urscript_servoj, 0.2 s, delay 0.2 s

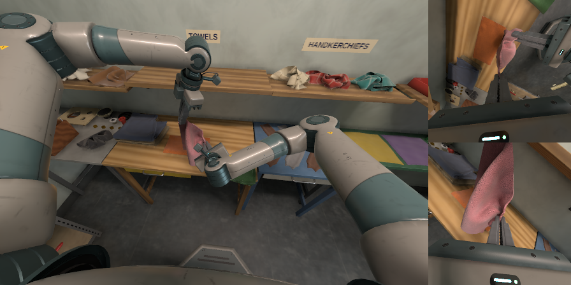R joints 77 10 -111 122 6 -92 79, 586 90 965, 84 27 -47, 47 -80 38, 3. L joints 109 28 -102 107 97 -101 21, 576 184 1117, 6 34 -94, -82 -53 -24, 3. Torso joints 763. Base. Camera 136 9 1486, 67 7 -74, 10 -100 0
servoj([1.3495, 0.1772, -1.9382, 2.1296, 0.0972, -1.6052, 1.3838]) # right
rq_move(248) # right
servoj([1.8979, 0.4922, -1.7786, 1.8687, 1.6875, -1.7627, 0.3594]) # left
rq_move(250) # left
set_torso([0.763])
set_base([0.000, 0.000, 0.0000])

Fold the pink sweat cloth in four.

servoj([1.3104, 0.1570, -1.9520, 2.0970, 0.0106, -1.6347, 1.4425]) # right
rq_move(218) # right
servoj([1.9140, 0.4744, -1.8085, 1.8457, 1.7047, -1.7485, 0.3815]) # left
rq_move(255) # left
